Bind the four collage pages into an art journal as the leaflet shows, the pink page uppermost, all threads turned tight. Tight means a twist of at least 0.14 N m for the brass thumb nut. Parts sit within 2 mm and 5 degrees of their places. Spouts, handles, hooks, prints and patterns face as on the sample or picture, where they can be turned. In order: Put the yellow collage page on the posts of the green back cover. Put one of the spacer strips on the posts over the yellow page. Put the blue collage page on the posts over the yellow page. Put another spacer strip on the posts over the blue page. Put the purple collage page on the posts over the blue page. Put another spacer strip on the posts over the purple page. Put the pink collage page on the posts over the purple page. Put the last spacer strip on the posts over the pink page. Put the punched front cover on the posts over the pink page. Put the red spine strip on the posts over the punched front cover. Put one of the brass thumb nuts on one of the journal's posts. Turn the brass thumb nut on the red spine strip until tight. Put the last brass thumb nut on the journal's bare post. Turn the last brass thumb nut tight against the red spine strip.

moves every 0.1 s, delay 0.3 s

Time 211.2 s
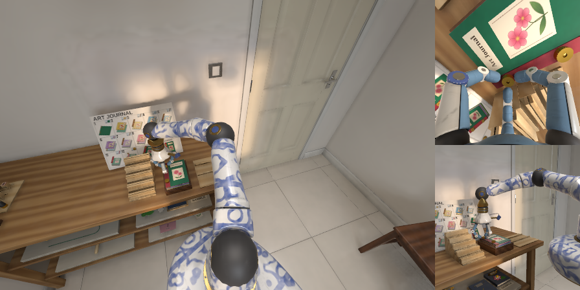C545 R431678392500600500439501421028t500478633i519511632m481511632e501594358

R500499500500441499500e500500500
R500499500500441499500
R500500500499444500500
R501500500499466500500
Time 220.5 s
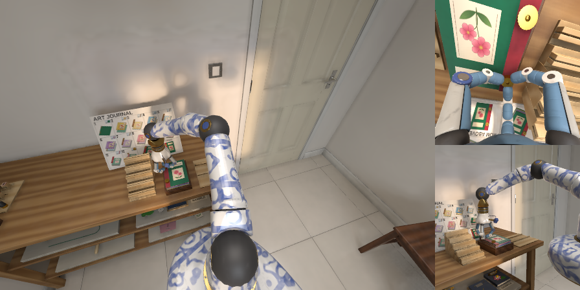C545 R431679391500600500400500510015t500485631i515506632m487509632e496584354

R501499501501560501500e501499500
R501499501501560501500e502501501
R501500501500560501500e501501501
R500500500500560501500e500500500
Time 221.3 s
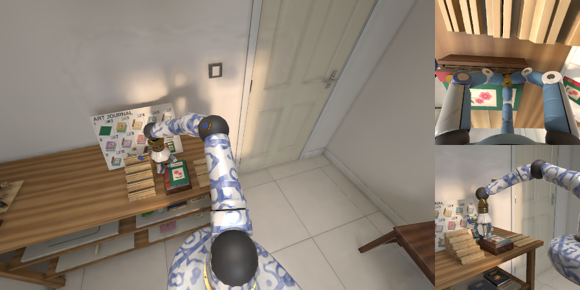C545 R432679392500600500527500596015t500485631i514506632m486508632e496585354

R500500500501556500500e500499499
R500499500500536501500
R500499500500513501500
Rt500503499i493498496m507497496
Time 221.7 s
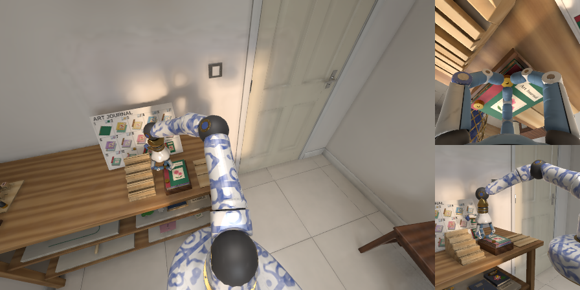C545 R432679392500600500591500542015t500485631i514506632m486508632e496585354

Rt500502499i494499497m505498497
Ri496499497m504498497
R500499499500496500500t500500499i498500499m501499499
R500500499500491500500t500499500i501500500m499500500
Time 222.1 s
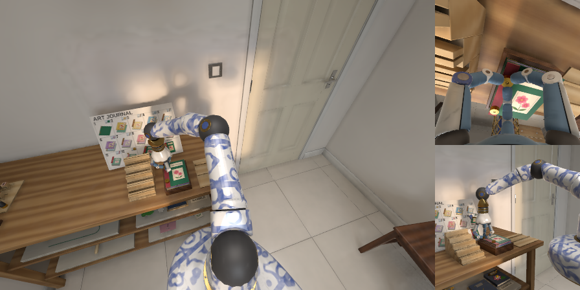C545 R432679392500600500599500511015t500485632i514507632m486508632e496584354

R501500500500483499500t500499500i501501500
R501500500500474499500t500498500i502501500m499501500
R500500500500460499500t500497500i502501500m498502500
R500500500500449500500t500496500i504502500m497503500
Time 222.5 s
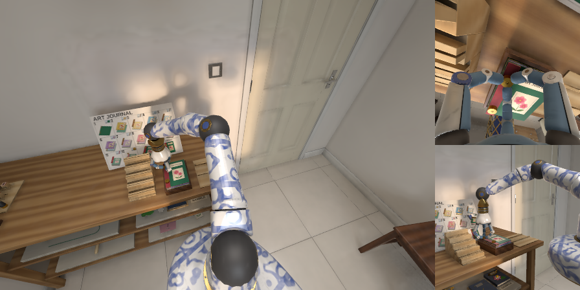C545 R431679391500600500598500520017t500484632i514507632m485508632e496585354

R500500500500443500500m497502500
R501500500500441499500i503502500
R500500500500441499500
R500500500499441499500t500499501i501502500
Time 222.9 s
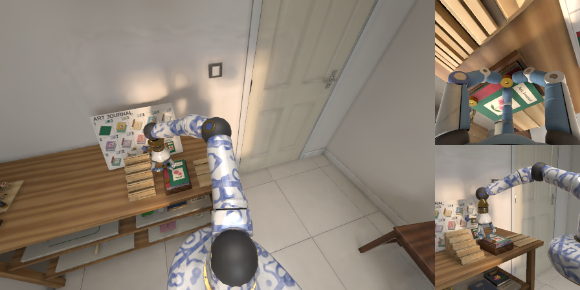C545 R431679392500600501568500573024t500480632i517508632m482510632e498588356

R500500500499441499500
R500500501500441499500
R500500500500441500500
R500500500499442499500e500501500
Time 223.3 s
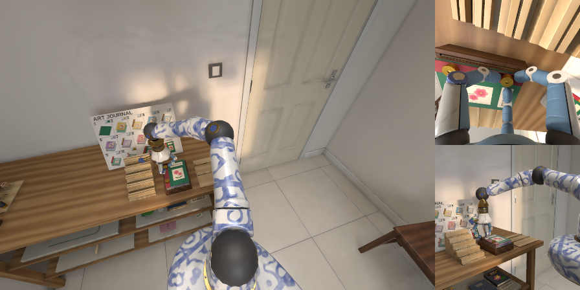C545 R432679391500600500489500599028t500478632i519510632m481511632e501592357

R500500500500440499500
R499499500500440499500e498497499
R500500500500441499500
R500500500499441499500e500502500
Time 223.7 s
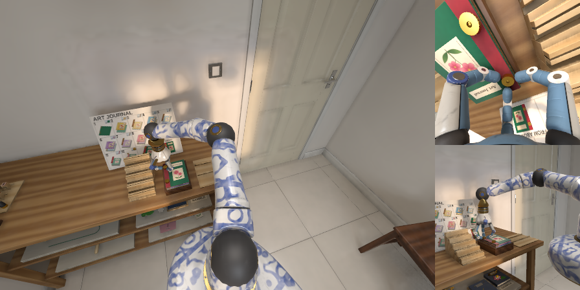C545 R431679392500600500417500556028t500478633i519511632m481511632e502595358

R500500500499441500500e499497499
R500499500500441500500
R500499500500440499500
R500500500500441499500e499500500
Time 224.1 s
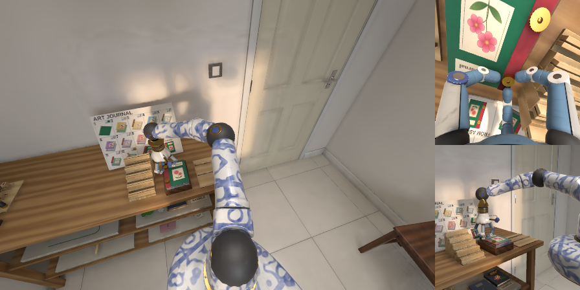C545 R431679392500600500403500474028t500478633i519511632m481511632e502595358

R500500500500441499500
R500499499500442500500e499498500
R500500500499441500500e499497499
R500500500500442499500
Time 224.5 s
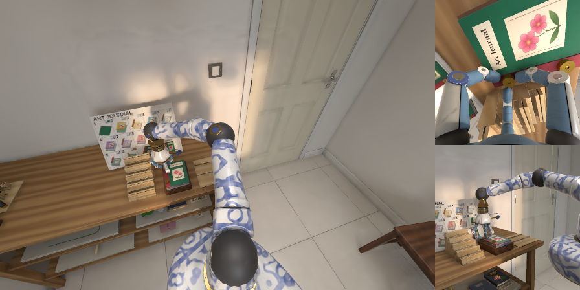C545 R431679392500600500458500409028t500478633i519511632m481511632e502595358

R500500500500441499500
R500500500500445500500
R500500500500465500500
R500499500500486500500
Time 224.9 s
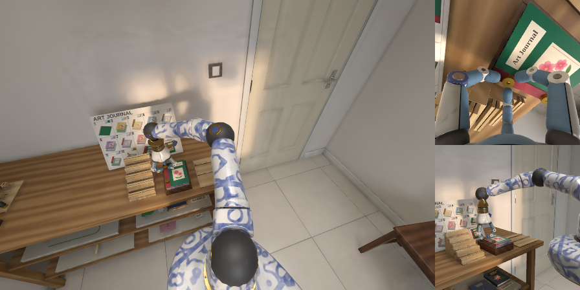C545 R431679392500600500541500409028t500478633i519511632m481511632e501594358

hold
hold
R501500500500502500500t500503500i498499500m502499500
R501500500500503500500t500505500i496498500m504498500
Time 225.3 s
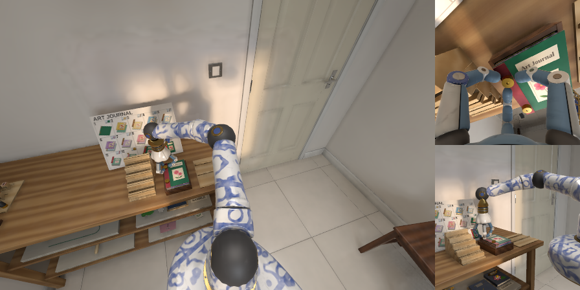C545 R431679392500600500575500434028t500478633i519511632m481511632e502597359

R500500500500507500500t500505500
R500500500500514500500t500504500i496498500m504498500
R500500500500526500500t500504500i496498500m500499500
R500500500501537500500i496498500m499500500
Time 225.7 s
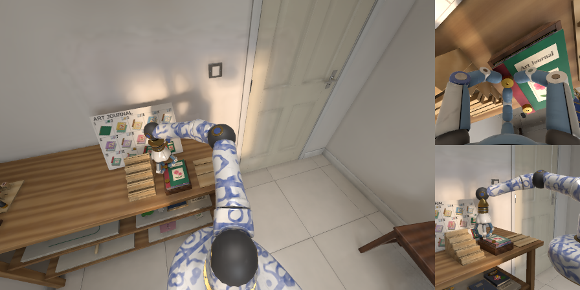C545 R432679392500600500573500431023t500482633i517510632m483510633e503597359

R500500500501547500500t500502498i496498497m505496497
R500500499500554501500t500508494i488493491m515492490
R500500499500555501500t500513489i482490484m521488483
R500499500500553501500t500513490i480491483m520488483
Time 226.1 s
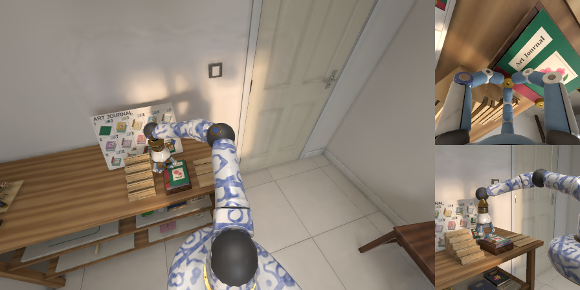C545 R432679392501600501537500407018t500485633i514508633m484510633e502595358

R500499500500549501500i480492484m519488484
R500499500500547500500t500512491e494489496
R499499500500543500500t500511492i482493487m517490487
R499499500500540500500t500507495i486496491m512492491
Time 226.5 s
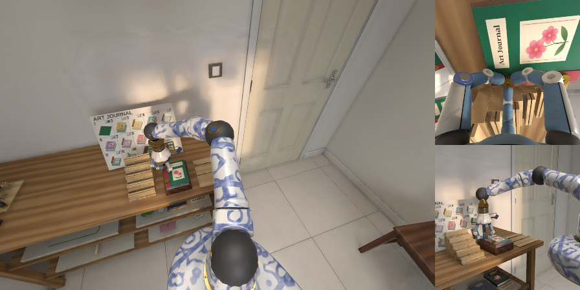C545 R432679392500600500461500408015t500486632i514506632m486509632e501592357

R500499500500536501500t500508494i485497490m512491490
R500499500501534500500t500509494i483497489m513490489
R500499500501532500500t500510493i480498487m514488488
R500499500500532500500m514487487
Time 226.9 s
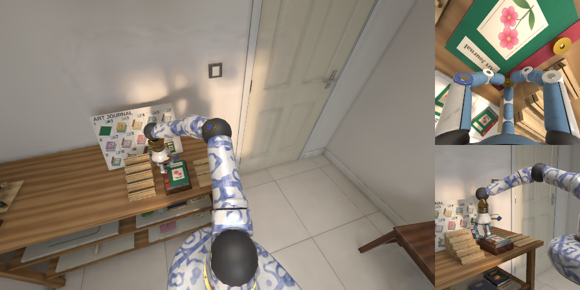C545 R432679391500600500415500447015t500486632i516504632m487510632e498589356

R500499500500532501500
R499499500500531501500i480499487
R499499500500524500500m513486487
R499499500500516500500
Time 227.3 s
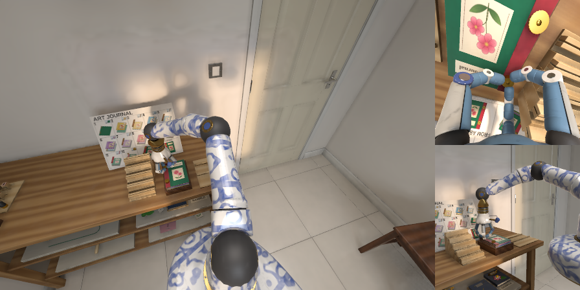C545 R432679391500600500400500491015t500486632i516504632m487511632e497586355

R500499500501512500500t500509493i479501486m512485487
R500499500500511500500e501502501
R500500500500497500500i478502487m512484487e500501501
hold
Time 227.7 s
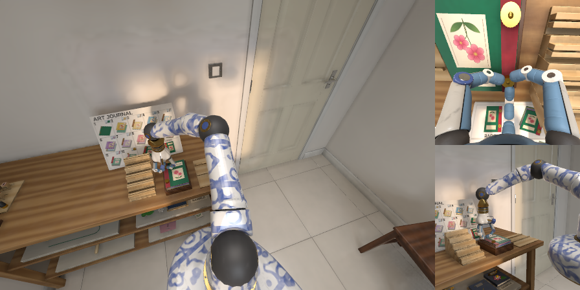C545 R432679391500600500402500522016t500486632i516503632m488512632e496585354

hold
Rt500509494i478503487m512484487
hold
Rt500505497i486500492m508490493
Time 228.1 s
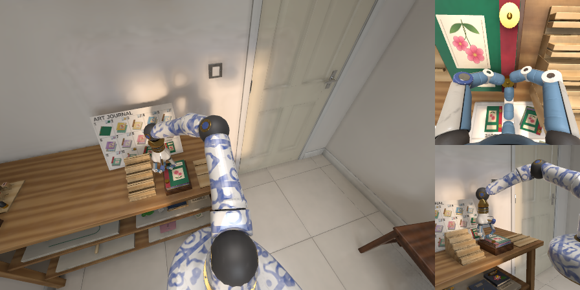C545 R432679391500600500402500521015t500486631i516504632m487511632e496585355

Rt500501499i497500499m502498499
Rt500499500i501500500m499500500
Rt500498500i501501500m498501500
R500500500t500498500i502502500
Rt500497500i502502500m497501500
Rt500492500i506506500m493503500
Rt500487502i509509500m489504500
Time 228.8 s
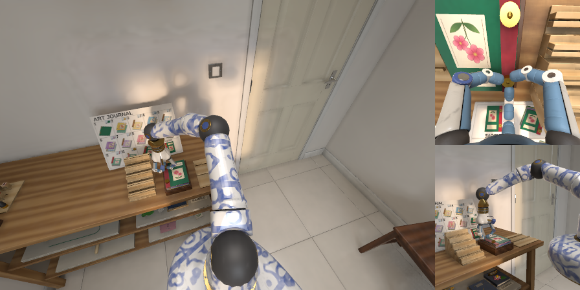C545 R432679391500600500402500521018t500485632i517503632m486512633e496585354

Rt500485504i513511505m485506506
Rt500486507i511509507m488505507
Ri507506506
Rm492503505
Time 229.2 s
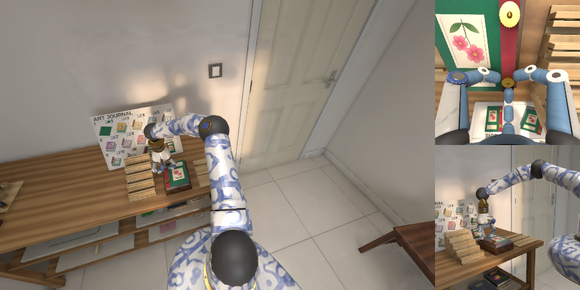C545 R432679391500600500402500521032t500476632i522509632m480514632e496585354

Rm492504504
Rm491504504
Rt500499499m491504504
Rt500500498m491504504
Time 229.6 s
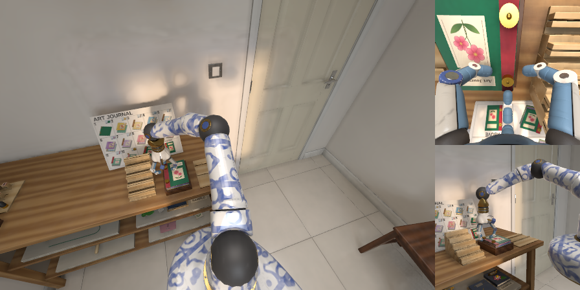C545 R432679391500600501402500521055t500463639i532518639m472517637e496584354

Rt500500499m491505504
R501501501t500500501m491505504
R501497500m491505504
R501491499m500500499
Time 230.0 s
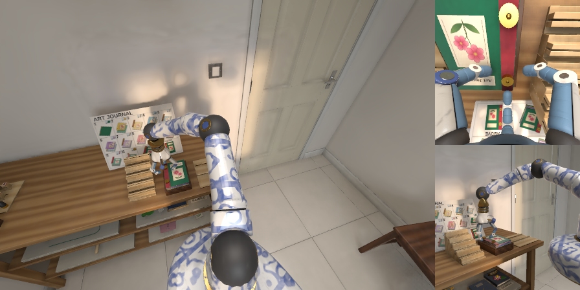C545 R431679391500600501402500521057t500463638i532518639m470517638e496584354

R504484497m505497498
R509478495
R514471492m503498499
R519467488
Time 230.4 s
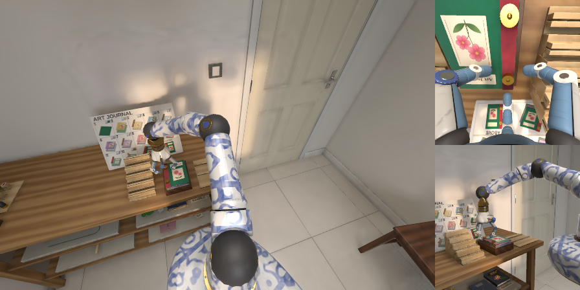C545 R432677391500600501402500521063t500463639i532518639m462522641e497583354

R522464486
R524463485
R523464486
R522466486
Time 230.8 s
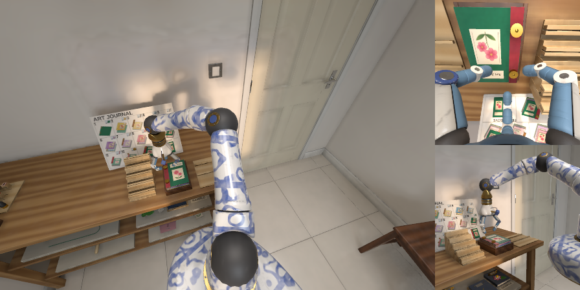C545 R437666388500600501402500521059t500463639i532518639m467519639e503575350

R519471488
R514478491e510485485
R509486495e505490490
R504494497
